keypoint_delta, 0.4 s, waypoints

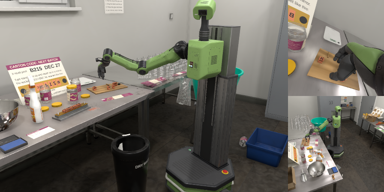R -335 484 1836, -5 100 2, -46 -4 89, 42, tips 15 18 124, 23 75 126, 6 76 125, -10 40 66. Base. Camera 614, 0 33 94, 100 1 0

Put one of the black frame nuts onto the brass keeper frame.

R500500499502500496498499504t500500500i500500500m500500500r500500500 B461503401
